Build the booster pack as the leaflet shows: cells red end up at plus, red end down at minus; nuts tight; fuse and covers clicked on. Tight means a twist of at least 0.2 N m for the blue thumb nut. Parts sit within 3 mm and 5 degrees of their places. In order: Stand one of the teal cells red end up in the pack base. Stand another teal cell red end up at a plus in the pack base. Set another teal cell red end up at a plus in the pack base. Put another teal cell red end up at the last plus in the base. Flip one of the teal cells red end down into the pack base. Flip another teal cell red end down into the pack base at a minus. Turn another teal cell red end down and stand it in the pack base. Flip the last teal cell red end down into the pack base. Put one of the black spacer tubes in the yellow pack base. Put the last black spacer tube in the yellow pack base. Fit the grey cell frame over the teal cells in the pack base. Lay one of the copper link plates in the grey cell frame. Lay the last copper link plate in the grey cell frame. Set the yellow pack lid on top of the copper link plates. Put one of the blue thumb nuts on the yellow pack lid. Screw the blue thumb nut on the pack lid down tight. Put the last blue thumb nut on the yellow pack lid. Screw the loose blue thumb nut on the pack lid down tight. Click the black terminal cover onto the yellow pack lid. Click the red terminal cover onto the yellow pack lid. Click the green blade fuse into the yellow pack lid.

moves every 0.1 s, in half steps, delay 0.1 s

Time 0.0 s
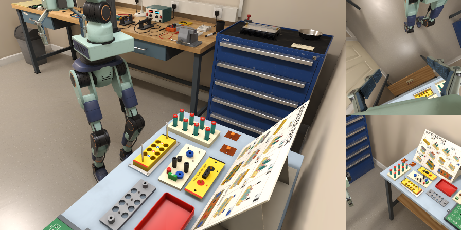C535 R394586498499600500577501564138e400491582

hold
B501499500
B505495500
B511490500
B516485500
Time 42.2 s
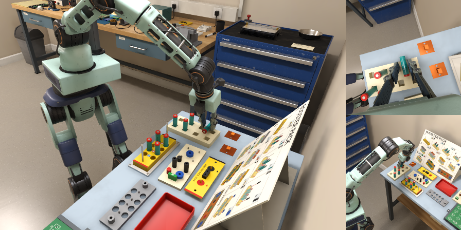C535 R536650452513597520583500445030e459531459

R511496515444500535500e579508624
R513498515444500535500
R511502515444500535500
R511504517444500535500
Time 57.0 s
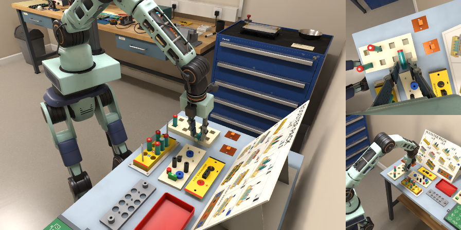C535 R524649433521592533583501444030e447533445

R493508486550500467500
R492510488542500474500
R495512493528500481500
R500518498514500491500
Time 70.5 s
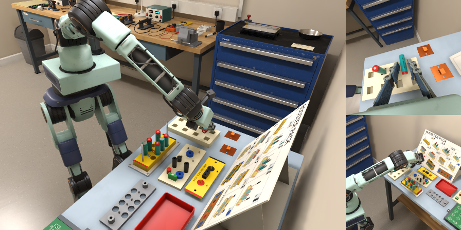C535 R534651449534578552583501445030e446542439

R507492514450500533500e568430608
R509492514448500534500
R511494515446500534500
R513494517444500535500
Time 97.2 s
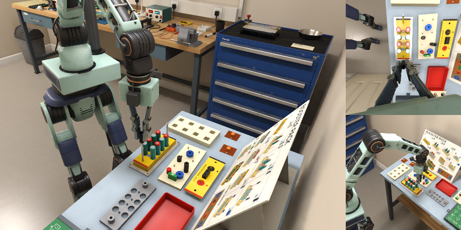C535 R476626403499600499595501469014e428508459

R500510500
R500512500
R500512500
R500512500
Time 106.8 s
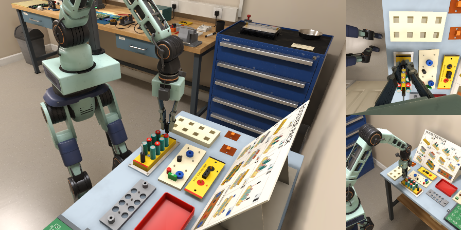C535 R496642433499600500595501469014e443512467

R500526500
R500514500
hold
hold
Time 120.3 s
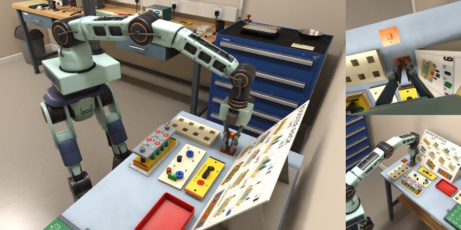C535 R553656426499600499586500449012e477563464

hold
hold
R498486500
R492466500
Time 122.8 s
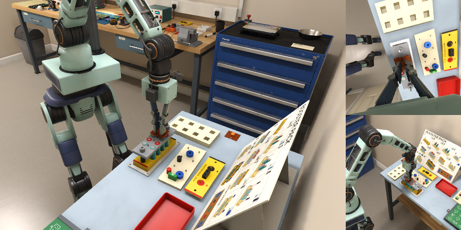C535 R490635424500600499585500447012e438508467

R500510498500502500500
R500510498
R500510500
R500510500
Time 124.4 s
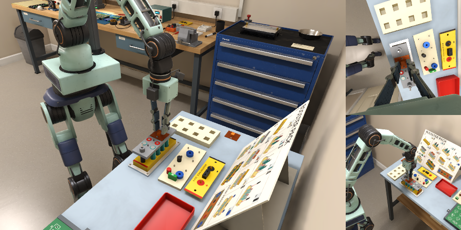C535 R493631424500600499584500445022e439508469

R592488531
R601506535
R601516537
R599524537
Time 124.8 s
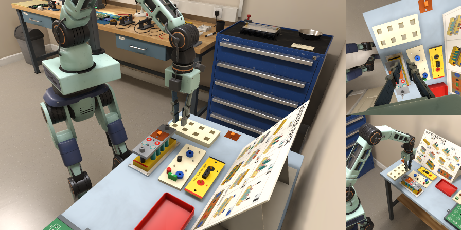C535 R512630431499600499584501445022e450515470

R601528537
R599532535
R599536535
R597540534
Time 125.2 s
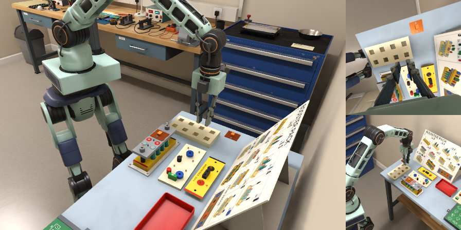C535 R534636439499600499584501445022e465529472

R595542534
R590546531
R580548529
R557542520500498498500
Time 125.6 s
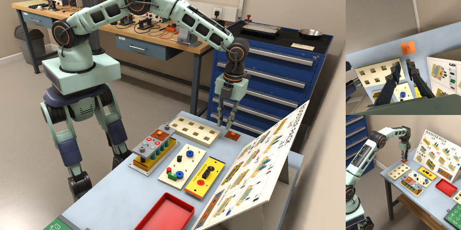C535 R554646445499600499584501445022e478550475

R535530509
R516516503500500498500
R506506501
hold
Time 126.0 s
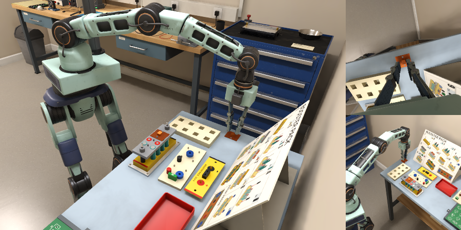C535 R561651448499600499584501446022e481559475

hold
R498510498
R498522498
R500528498
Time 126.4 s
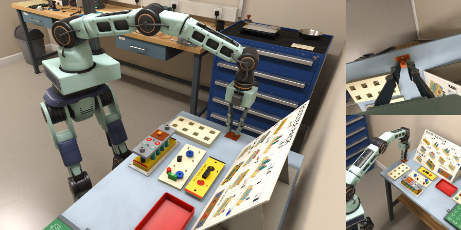C535 R561653448499600499584500446022e481559475

R502524500498500498500
hold
R500504500
R500504500
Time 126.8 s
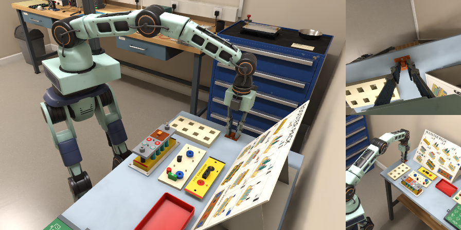C535 R561656448500600499584499446022e481560475

R500504500500500500478
hold
hold
hold
hold
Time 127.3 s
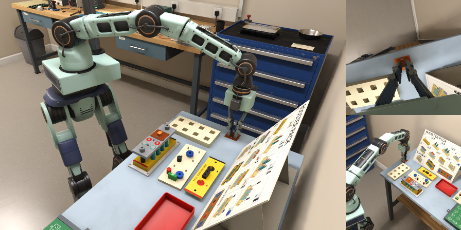C535 R561656448500600499584499446012e481560475

hold
hold
hold
R498488500
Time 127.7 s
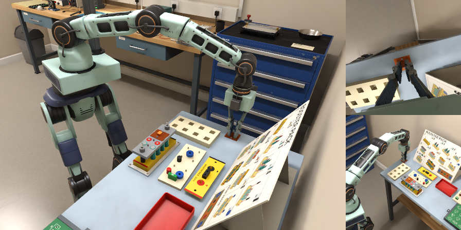C535 R561656448500600499584499446012e481560475

R495472497
R474456487
R450450475e466420479
R429450467
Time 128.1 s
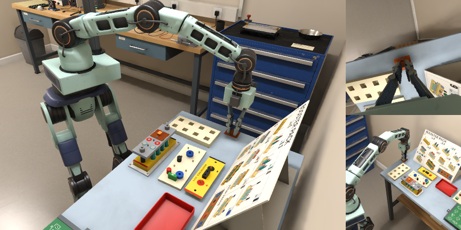C535 R555649445501600498584499446012e477548473

R418454463502500502500
R410460459
R410466459
R406470458
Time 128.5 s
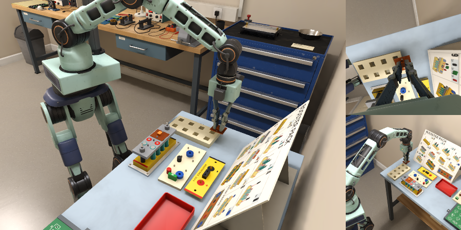C535 R539641438500600499584499446012e465530469

R408472459
R407474456
R409478457
R407480456
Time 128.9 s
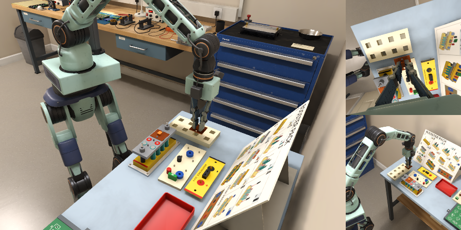C535 R519635429500600499584500446012e452518467

R409484457
R405488456
R405492456
R411500457
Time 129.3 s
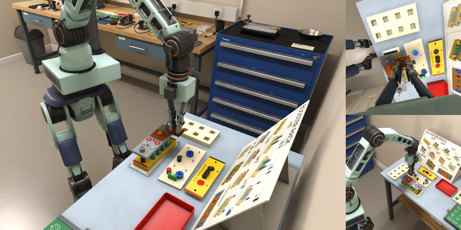C535 R498632420500600499584500446012e440511465

R422508464e463490480
R446518475
R470522486
R491516496
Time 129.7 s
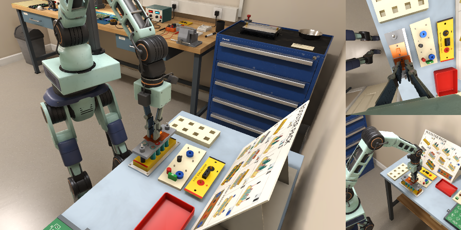C535 R483634413500600500584500446012e435510462

hold
hold
hold
R498500500
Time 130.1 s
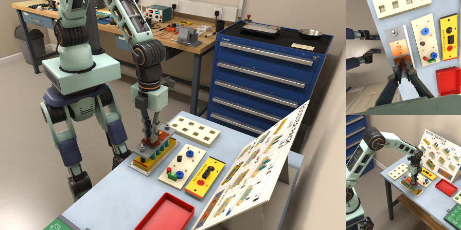C535 R483635413499600500584500446012e435510462

R498504500
R498508500
R500510500
R500510500
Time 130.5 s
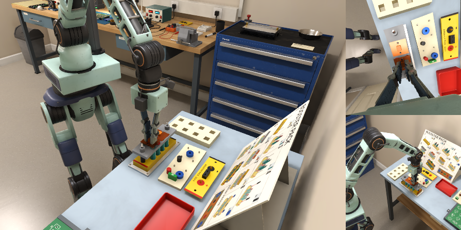C535 R482637413499600500584500446012e435510461

R500510500
R500508500
hold
hold
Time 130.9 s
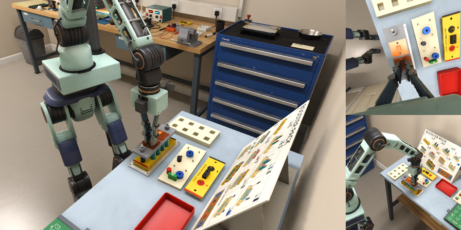C535 R482638413499600500584500446012e436511461

R500502500500500500510
hold
hold
R500502502
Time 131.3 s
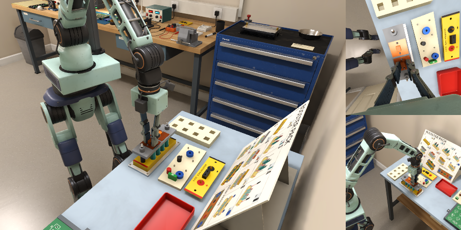C535 R483638413500600499584500446021e436511461

hold
R500490500
R502478500
R518474491
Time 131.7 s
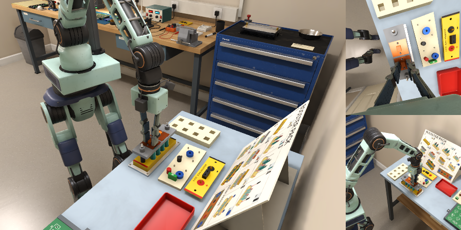C535 R483636413499600499584500446022e435510462

R538480483500500500503
R563494470
R583504462
R592514458
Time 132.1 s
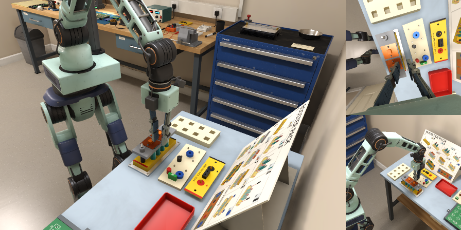C535 R495634407499600500584501446025e442516458

R597522457
R594528458
R594530458
R586536460
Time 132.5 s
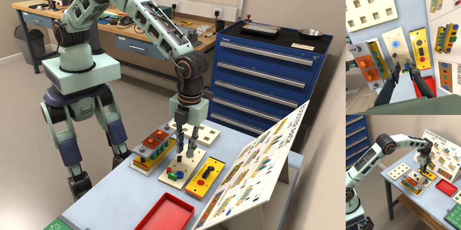C535 R515639397498600500584501446025e455535451

R579540463
R554536474
R531528486
R514514493
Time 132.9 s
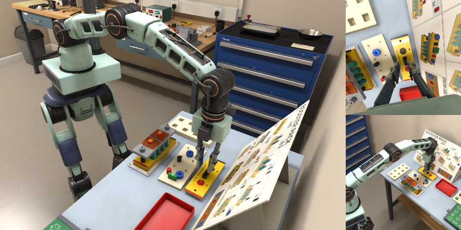C535 R528647392498600500584501446025e463556447

hold
R500500498
hold
hold
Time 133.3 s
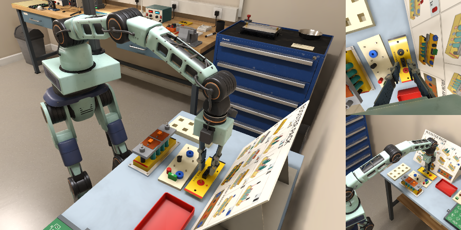C535 R528647391499600499584500446025e464556447

R500510498
R498520498
R498526498
R500524498
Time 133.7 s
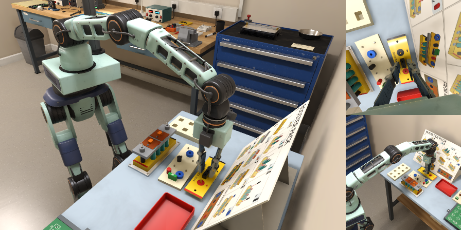C535 R528651391499600499584500446025e464558447

R500516500
hold
hold
R500502500500500500490
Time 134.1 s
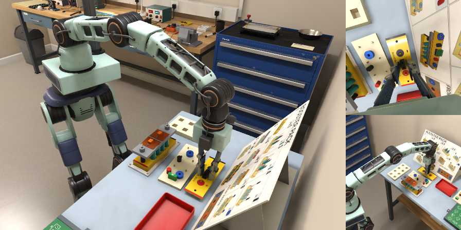C535 R528652391499600499584500446025e464559447

R500502500500500500490
R500502500500500500484
hold
hold
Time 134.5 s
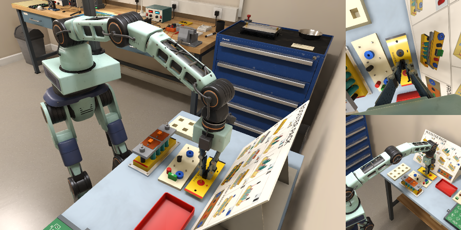C535 R528653391499600499584500446014e464559447

hold
hold
hold
R500486502
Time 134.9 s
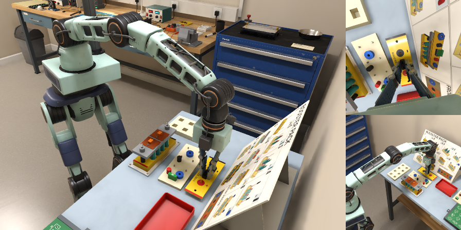C535 R528653391499600499584500446013e464559447

R493468505
R476448516
R456438526
R437436538
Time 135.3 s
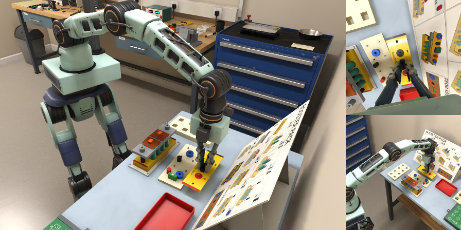C535 R523643394500600499584500446013e460545449

R427442546e444388525
R422450551
R418458551
R416462552
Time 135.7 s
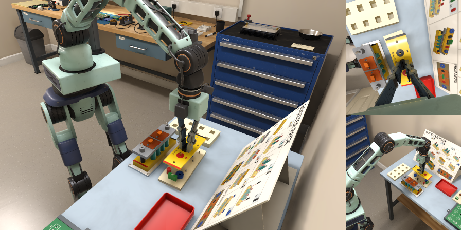C535 R507632405500600498584499446013e447521457

R418468553
R422478551
R427486546
R446500532
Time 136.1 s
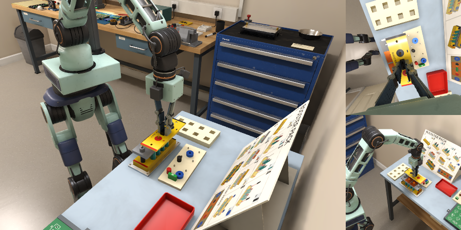C535 R490627416500600499584499446013e436508466

R470510518
R488510508
hold
hold
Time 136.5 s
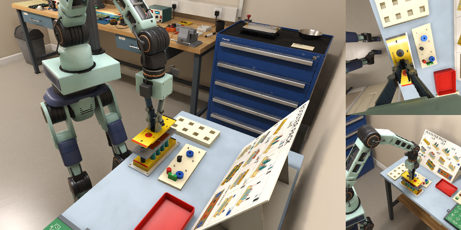C535 R486628418500600499584500446013e434506467

hold
hold
R502504498
R502508498502500502500
R500512498
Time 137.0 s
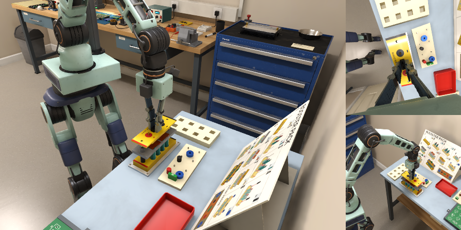C535 R486629418499600500584500446013e435507466

R500512500
R500512502
R500510502
R500510500
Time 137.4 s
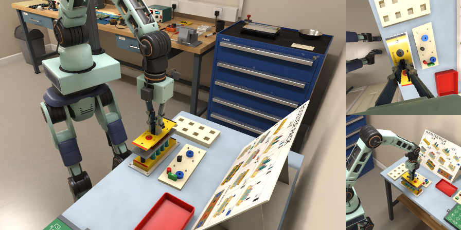C535 R486632418498600500584501446013e436508465

R500510498
R500512500
R500510500
hold
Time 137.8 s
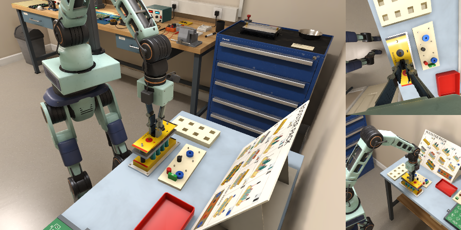C535 R486634418498600500584501446013e437509465

hold
R500502500500500500510
hold
hold
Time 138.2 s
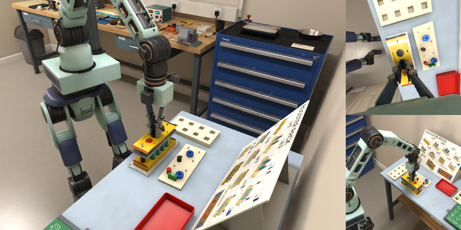C535 R486634418499600500584501446015e437509465

hold
R500500500
R500486500
R504472499500494500512
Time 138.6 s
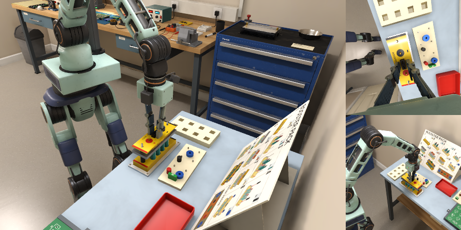C535 R486634418499600500584501446023e436508465

R513464498500482500500
R525472497500462500500
R544488497500436500500
R560506496500414500500
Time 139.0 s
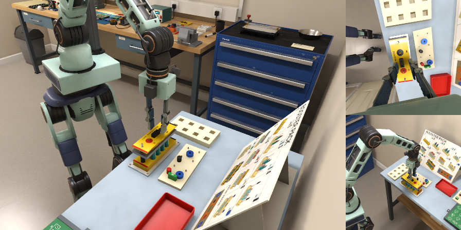C535 R490627417499600500594501465035e436509464

R571522494500402500500
R571536494500398498500e526550452
R571548494500396498500e529558449
R566556495500400498500
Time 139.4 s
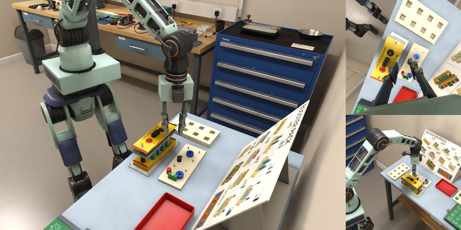C535 R505633416499600499593501538035e443520455

R556560497500420498500
R541558498500440498500
R523544499498466498500
R508530500498486498500
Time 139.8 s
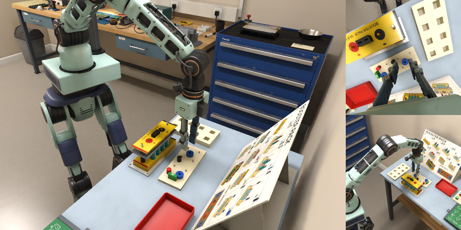C535 R516645415499600500560501580035e449531448

R502514498
hold
hold
R500510500
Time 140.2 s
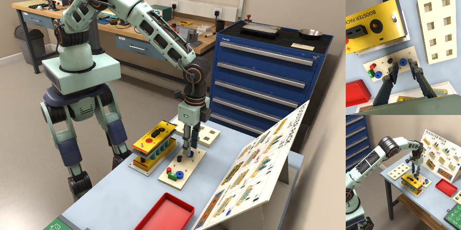C535 R517648415499600499557501582035e449532448

R500522498
R500526498
R500522500
R500512502
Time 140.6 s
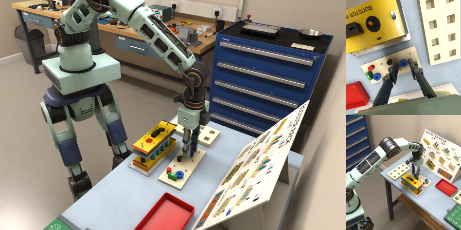C535 R517652415499600499557501582035e451534447

hold
R500500500
R500500500500500500481
hold
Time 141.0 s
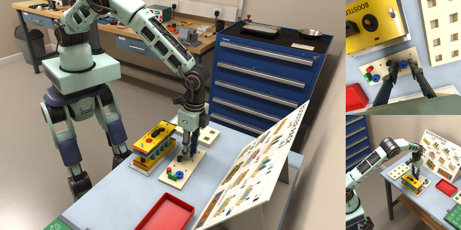C535 R516654415499600499557501582034e451535447

hold
hold
hold
hold
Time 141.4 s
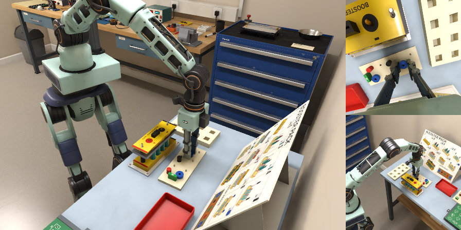C535 R516654415499600499557501582024e451535447

hold
hold
R500486500500500500490
R498470500500494500500
R487454495500474500500
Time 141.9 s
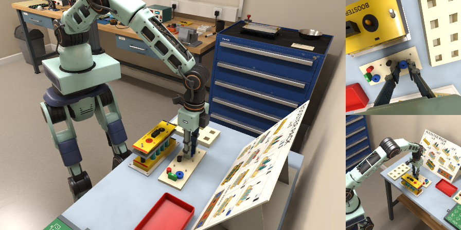C535 R517652415500600499557501582024e450533448

R471446490500448500500
R458444485502422500500
R448446483502402502500
R444450482500394502500
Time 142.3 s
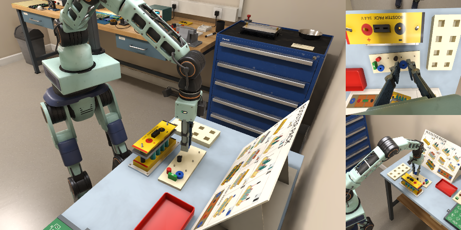C535 R510640413500600499515501599024e439526446

R444456484500392500500e431480478
R444462482502390500500
R445468480502390502500
R446472483500392502500
